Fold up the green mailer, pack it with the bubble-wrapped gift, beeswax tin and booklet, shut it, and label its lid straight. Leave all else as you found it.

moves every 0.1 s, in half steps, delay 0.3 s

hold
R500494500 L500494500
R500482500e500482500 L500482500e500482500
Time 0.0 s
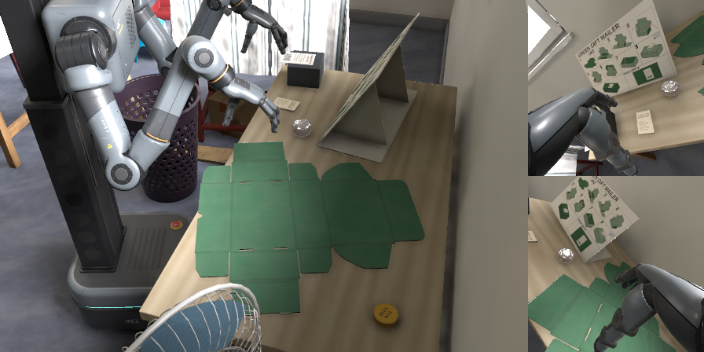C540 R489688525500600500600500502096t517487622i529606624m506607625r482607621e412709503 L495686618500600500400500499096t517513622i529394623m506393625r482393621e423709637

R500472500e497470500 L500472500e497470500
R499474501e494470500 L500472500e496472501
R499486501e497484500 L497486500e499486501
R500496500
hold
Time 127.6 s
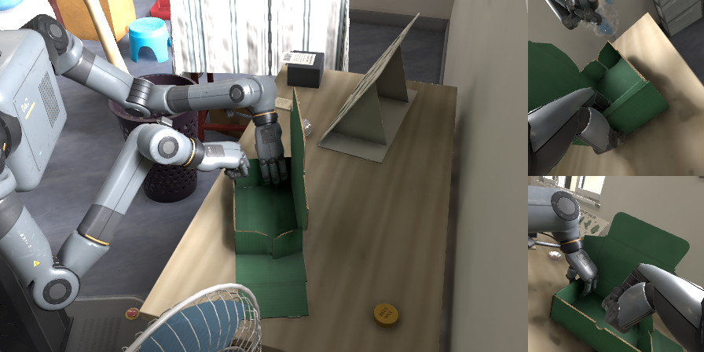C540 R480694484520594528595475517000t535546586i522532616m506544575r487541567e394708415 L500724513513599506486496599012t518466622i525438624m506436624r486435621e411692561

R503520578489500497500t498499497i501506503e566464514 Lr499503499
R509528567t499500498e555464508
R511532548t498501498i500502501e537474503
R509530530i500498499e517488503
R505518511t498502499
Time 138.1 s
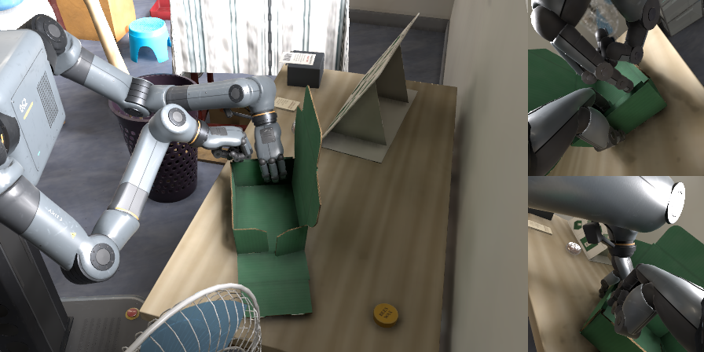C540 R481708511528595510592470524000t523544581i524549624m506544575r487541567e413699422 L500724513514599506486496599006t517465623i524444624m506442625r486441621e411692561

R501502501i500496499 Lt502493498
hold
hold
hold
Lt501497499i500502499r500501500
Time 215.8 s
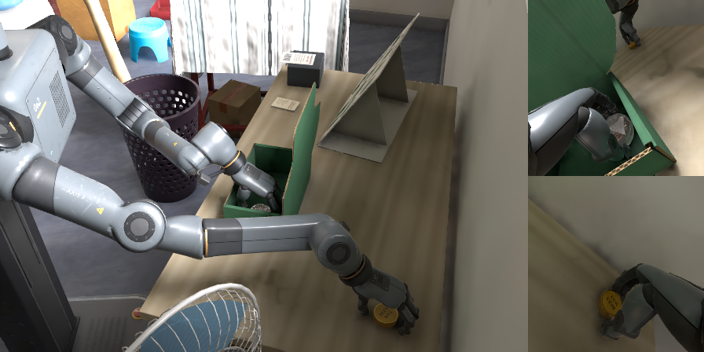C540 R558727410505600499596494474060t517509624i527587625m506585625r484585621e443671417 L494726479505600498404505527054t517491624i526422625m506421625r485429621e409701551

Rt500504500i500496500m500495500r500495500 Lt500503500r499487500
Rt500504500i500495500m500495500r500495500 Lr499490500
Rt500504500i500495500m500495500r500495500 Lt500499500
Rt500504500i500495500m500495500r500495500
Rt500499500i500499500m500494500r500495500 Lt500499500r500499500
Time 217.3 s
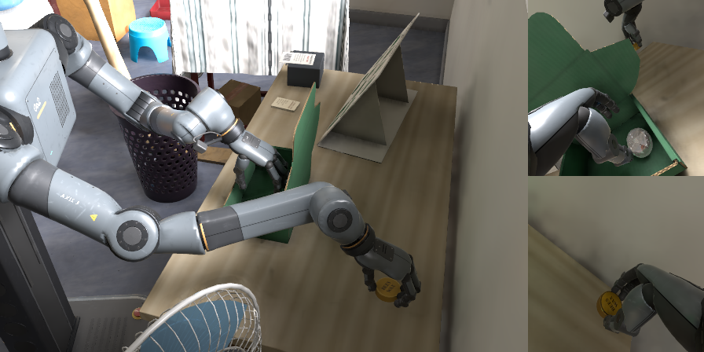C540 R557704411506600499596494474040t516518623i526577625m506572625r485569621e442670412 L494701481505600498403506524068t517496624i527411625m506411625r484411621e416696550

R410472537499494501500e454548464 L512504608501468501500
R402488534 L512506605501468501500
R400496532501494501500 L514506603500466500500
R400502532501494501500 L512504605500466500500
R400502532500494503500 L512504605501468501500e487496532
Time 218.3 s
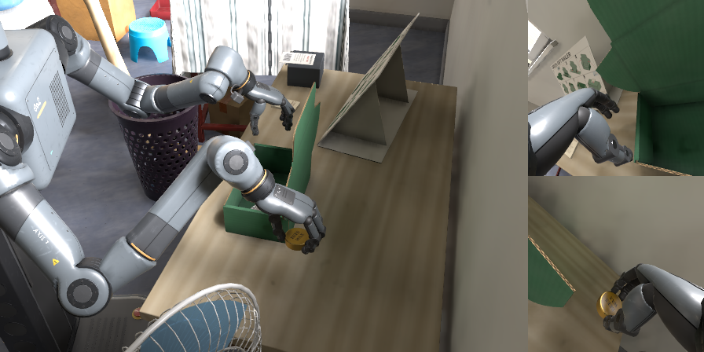C540 R511689429507600499598493481040t516518624i526576625m506572625r485568621e419692399 L501699535503600499406502466068t517496624i527411625m506411625r484411621e409697565

R424508565500490503500e474516505 L514504603500468500500
R448510581500488503500t503516497m500495498e497512520 L514504603500466500500
R473514596500486503500e516506531 L514504606500466500500
R498514602500486503500 L514506606501468501500
R517514604501486501500 L514506603501468501500
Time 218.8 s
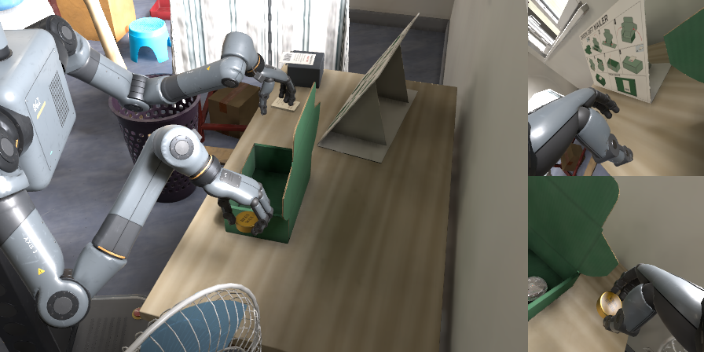C540 R489690440507600499599493488040t516518624i526576625m506572625r485568621e407699398 L505701562502600500419501442068t517496624i527411625m506411625r484411621e407695571

R525514601501486501500 L514504603500468500500e517474520
R530514599501486501500 L512502602500468500500
R531514598501486499500 L511504603500468500500
R531514598501486499500 L511504598500470500500
R531514598501486499500 L508502560500480500500
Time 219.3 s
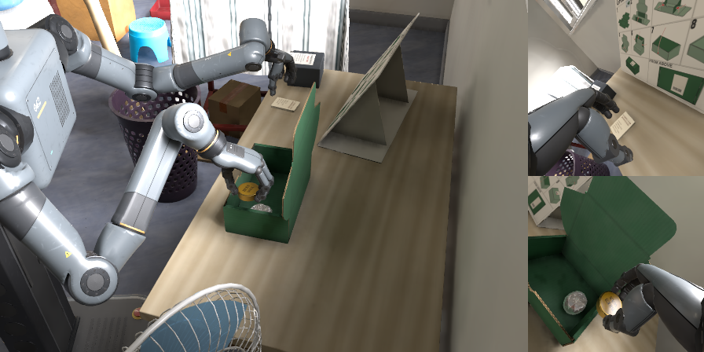C540 R489694470505600500600495502040t517518624i526576625m506572624r485568621e415699410 L510702594501600500444500417068t517496624i527411625m506411625r484411621e411689575

R527512591501488499500 L503500517
R515506555503492500500
R505502517
hold
R500500497
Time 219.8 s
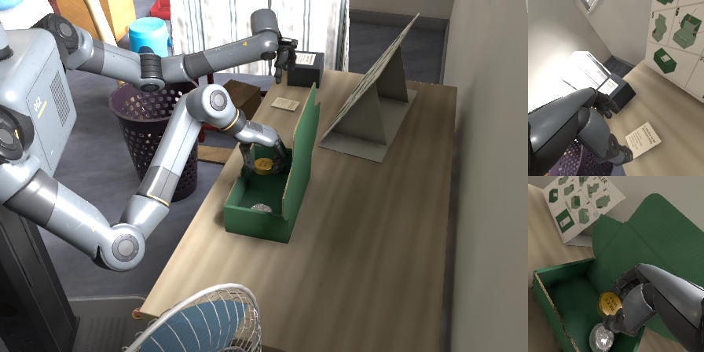C540 R497697496505600500599495514040t517518624i526576625m506572624r485568621e426694425 L512703611500600499460499408068t517496624i527411625m506411625r484411621e416683577

Lm500500499
Lt500502500i500498500m500505498r500501500
Lt500507500i501492500m500522490r501516496
Lt500513499i501490500m500537473r503540480
Lt500514499i501487499m500538461r503546456
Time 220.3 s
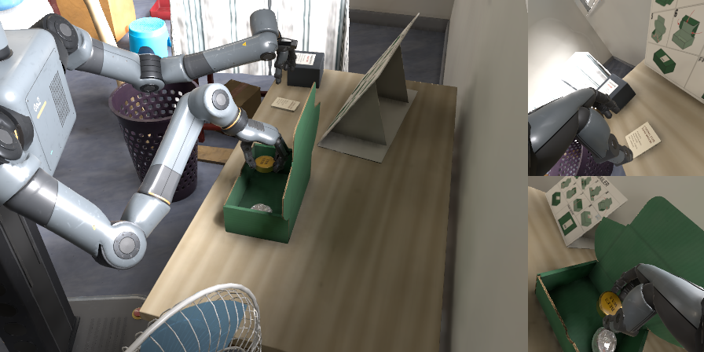C540 R498697497505600501599495515040t517518624i526576625m506572624r485568621e426694426 L512703610500600500460500409068t517496624i527411625m506411625r484411621e416683577

Lt500511498m500523462r502530452
Li500495499r500511467
hold
Lm500501496r500500495
hold
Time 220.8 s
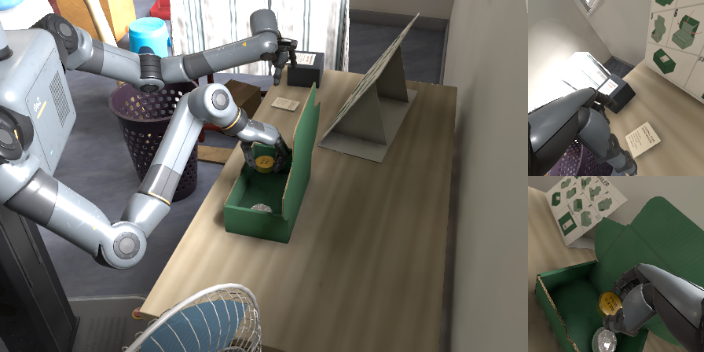C540 R498697497505600501599495515040t517518624i526576625m506572624r485568621e426694426 L512703610500600500460500409070t517511622i529396624m506455582r487460575e416683577

Lm500500499
hold
hold
R501526501 L500514500t500490502i499503501
R503554503e487510487 L500528500501500501500t500484502i499509501
R504564501 L500534500t500483497i499511501
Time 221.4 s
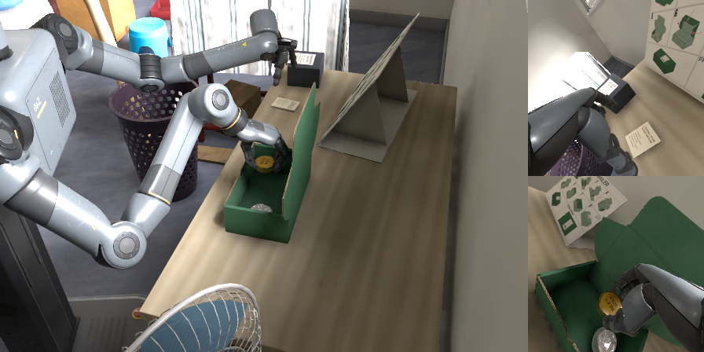C540 R498697497505600501599495515040t517518624i526576625m506572624r485568621e426694426 L512703610500600500460500409071t516513622i529395624m506456575r487460567e416683577

R503562503 L501532499t501487494i499512500
R500560503 L500532500t500496497i499511494
R500560503t501516497 L500530500t500498498i500506497
R500554503 L500528500500502500500t500494498i500504501m500500498r500500499
R499548501 L500528500t500499498i500501497m500500499r500500501
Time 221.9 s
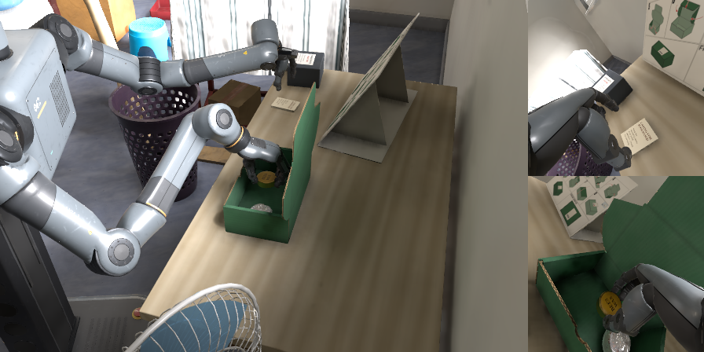C540 R498712498505600501599495515040t517518624i526576625m506572624r485568621e423696424 L512710610500600500460500409044t517493619i528409625m506456575r487460567e415685577

R500538500 L500528500t500497500i500505499r500500499
R500526500 L500528500t500494501i499509497m500500497r500500497
R499514501 L500526500t500502499i500499498m500500501r500500501
L500524500t500500499i500499500m500500501r500500501
R499500499 L500522500t500497500i500502500m500500499r500500499
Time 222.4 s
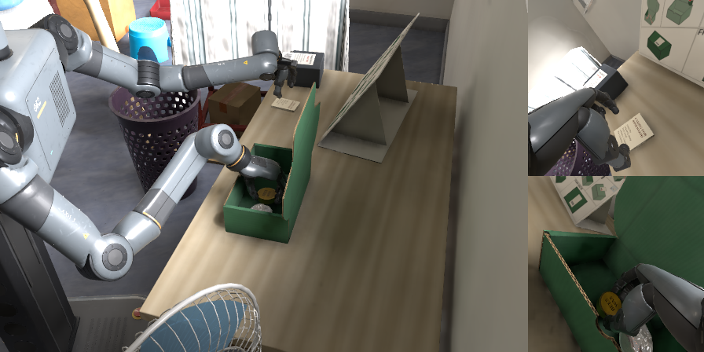C540 R498724498505600501599495515040t516518623i526576625m506572624r485568621e419699423 L512718610500600500459500409038t517491618i527416621m506456574r487460567e413687576

L500522500t500503499i500497498m500500501r500500501
L500522500i500497498r500500501
L499522499
L499526499
L500528500
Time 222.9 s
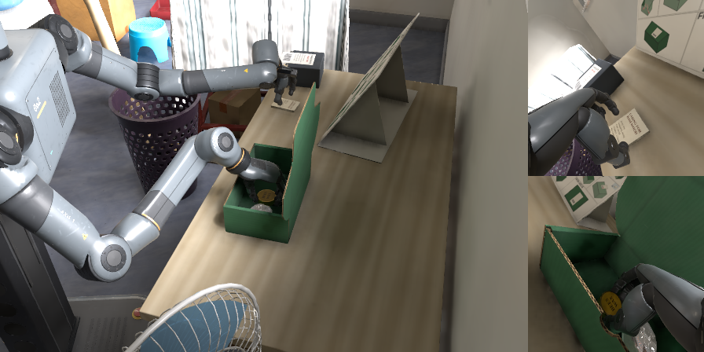C540 R498726498505600501599495515040t516518623i526576625m506572624r485568621e418700423 L512725610500600500459500409035t517489618i527418619m506456574r487460566e413688574

L500518500
hold
hold
R501500501
hold
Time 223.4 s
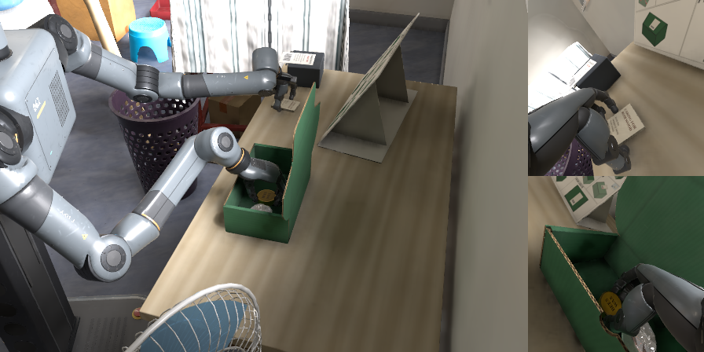C540 R498726498505600501599494515040t516518623i526576625m506572624r485568621e418700423 L512730610500600500459500409040t517492617i527416618m506456575r487460567e412689574

R501500501 Lt500500501
R503500503
Li500499500
hold
Lt500501500
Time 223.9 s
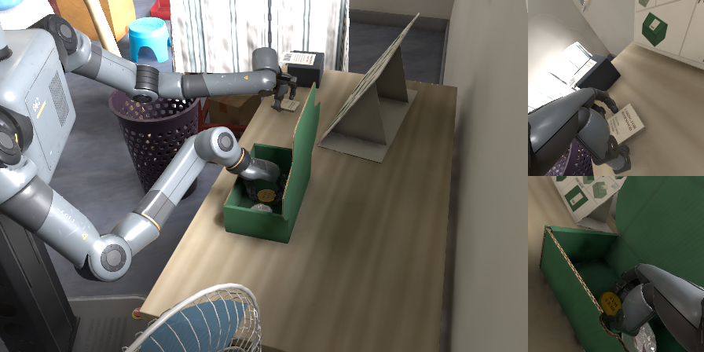C540 R498726498505600501599494515040t516518623i526576625m506572624r485568621e418700423 L512730610500600500459500409040t517492617i527415618m506456575r487460567e412689574

hold
Rt501508499i500495499m500498499 L500508500t501496493i500505493
Rt501500500i500499500m500499500 L500512500
Rt500499500i500501500m500501500r500501500 L500512500t501495493i500505493
Rt500499500i500502500m500502500r500502500 L500506500t500496497i500503498
Rt500499500i500502500m500503500r500503500 L499504499t500495501i500505500m500500499r500500499
Rt500498500i500503500m500503500r500504500 Lt500491501i499510500m500500497r500500497
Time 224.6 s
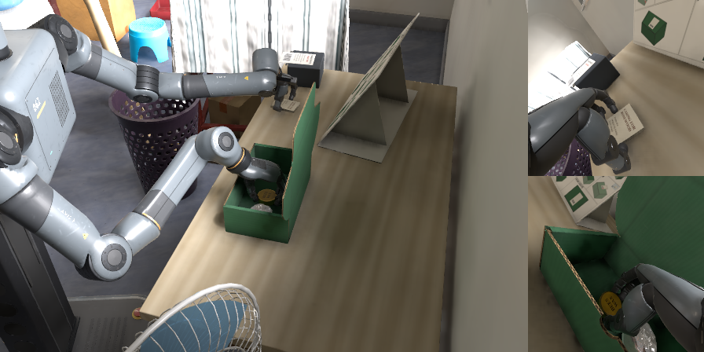C540 R498726498505600501599494515040t516518624i526577625m506573624r485568621e418699423 L512731610500600500459500409036t517490614i527418615m506456575r487460567e412689573

Rt500492500i501507500m500510500r499511500 Lt501487500i499515498
Rm500510500r499512500 Lm500500497r500500497
Ri500504500r499511500 L499506501t501487498i499514496m500500497r500500497
Rm500503500 Lm500500497r500500497
Lm500500497r500500497
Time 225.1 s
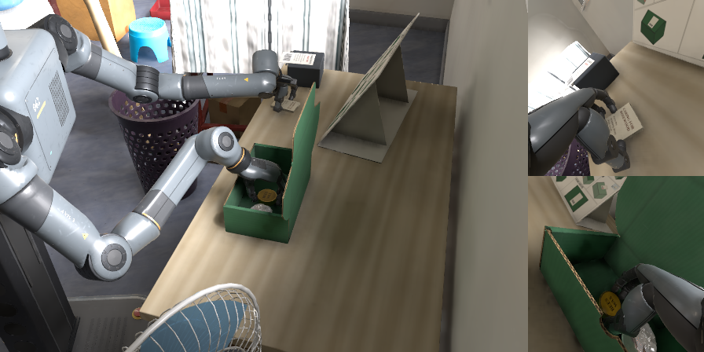C540 R498726498505600501599494515049t516514624i527581625m506577625r485574621e418699423 L512732610500600500459500409031t517486611i527421612m506456573r487460565e412689573

hold
R500500500t501500500 Lm500500497r500500497
hold
hold
R500500500 Lt502487498m500500497r500499498
hold
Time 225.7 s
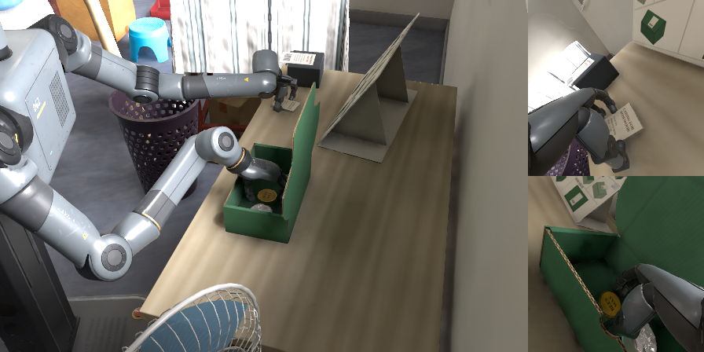C540 R498726498505600501599495515061t516508624i527585625m506585625r484585621e418699423 L512732610500600500459500409031t516486611i527421611m506456568r487460560e412689573

R500502500
Lm500499499r500498499
R500500500
R500496500 L499502501
R500474500 L499492501e497496508
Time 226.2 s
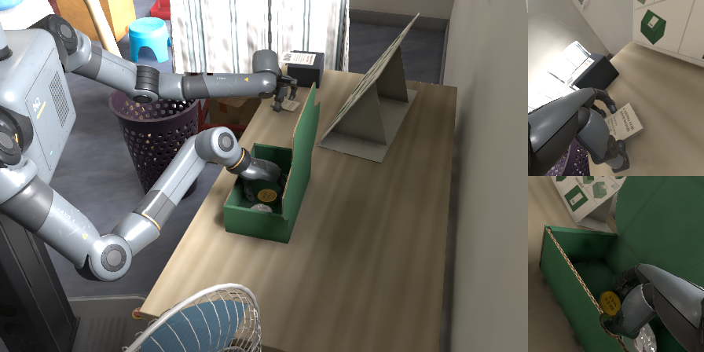C540 R498726498505600501599495515060t517508624i527585625m506585625r484585621e418700423 L512732610500600500459500409031t516486610i527421611m506456564r487459557e412689573

R500448500 L499476501
R499424501 L500448500
R500408500e532476508 L501424499
R497402497499498499500 L499408496
R492402491500496497500 L500402489500504500500
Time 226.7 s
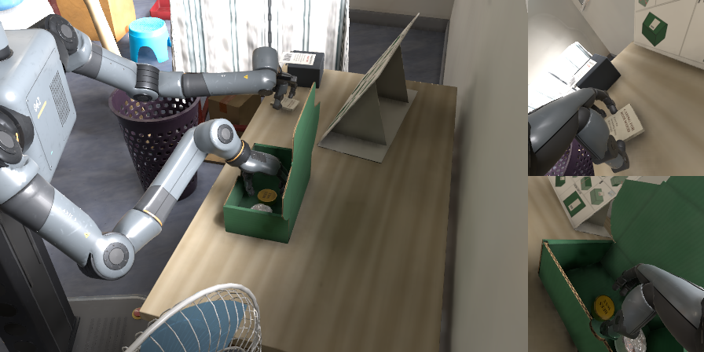C540 R498720498505600501599495515060t517508624i527585625m506585625r484585621e419699423 L512730610499600500459500409031t516486611i527422611m506455563r486457556e412689574

R471414475503490494500 L499406467500516500500
R454426458504482490500 L495420446501526501500
R443434447504478487500 L493442429501532501500
R439438442506476486500 L494460419500536500500e489508503
R439448440504474485500 L496472418499538501500
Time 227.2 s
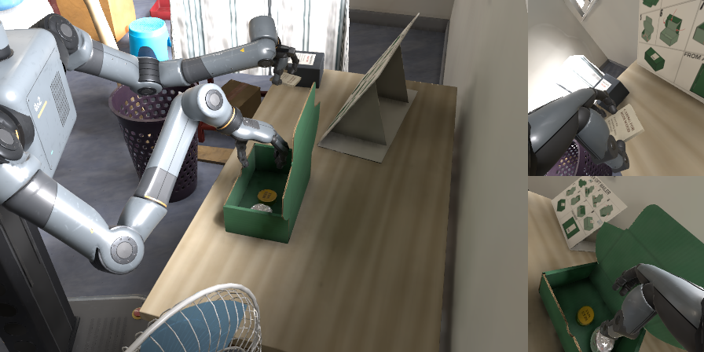C540 R494693495509600503597491520060t517508624i527585625m506585625r484585621e425694423 L512704605500600500452500413031t516486611i527422611m506455563r486457556e414685577

R440464435504474485500 L496474421499538501500
R449498433506474486500 L496476418500538500500
R460534433506474486500 L494474416500538500500
R473564440506478486500e361534460 L494472416499538501500
R485574450504484490500e367530487 L496474418499538501500
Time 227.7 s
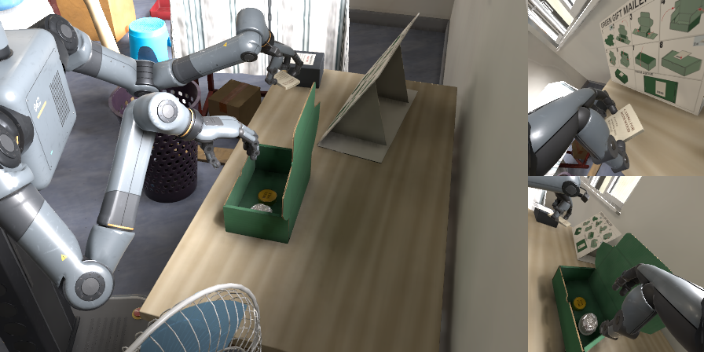C540 R480680480521597511589477539060t517508624i527585625m506585625r484585621e414698407 L510695586500600501427500432031t516486611i527422611m506455563r486457556e412687577

R493550473501492496500e422512494 L496476421499538499500
R499518493 L496478421499538499500t504487498
R503504500500500500500 L496482421499538501500
L497486419499538501500
L496490418500538500500
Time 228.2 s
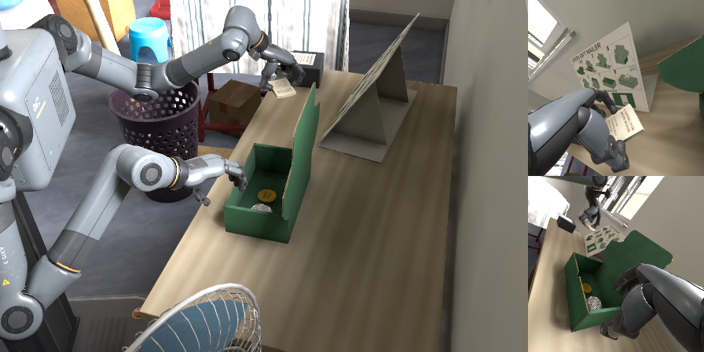C540 R473693466528594520578465553060t517508624i527585625m506585625r484585621e384705396 L508687563500600501407501463031t516486611i527422611m506455563r486457556e413688574

L494498419500536500500
L494506419499536499500
L496518418497538500500
L496536418499538501500
L494552419500538500500
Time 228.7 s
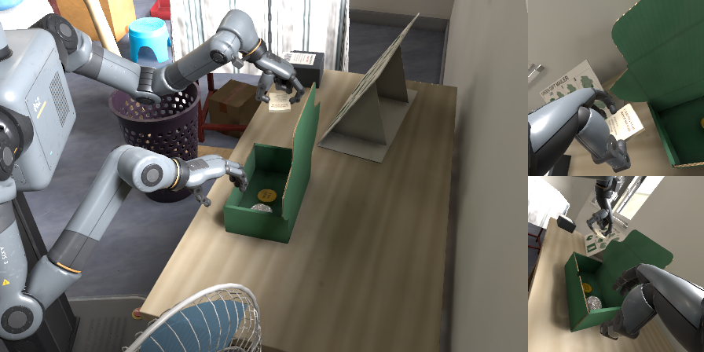C540 R474693466528594520577465553060t517508624i527585625m506585625r484585621e383705396 L507685538500600501400500502031t518486611i527422611m506455563r486457556e416688570

L494566419500538500500
L494566425500534500500
L495542455499520499500
L499514487
L500500500497502500500
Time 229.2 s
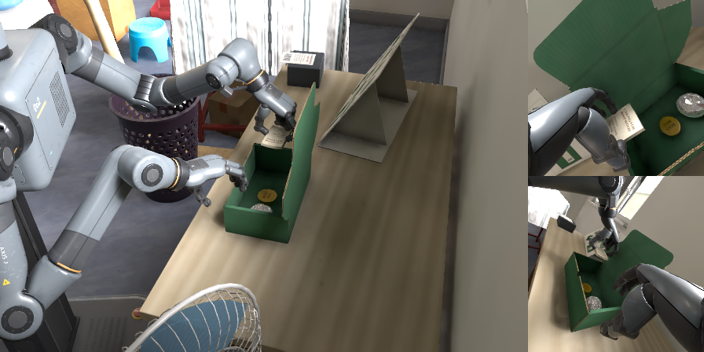C540 R474693466528594520577466553060t517508624i527585625m506585625r484585621e383705396 L505696517500600501406500534031t518486611i527422611m506455563r486457556e415692565

hold
L500498500500500500500
L500504500
L501528504
L501556510
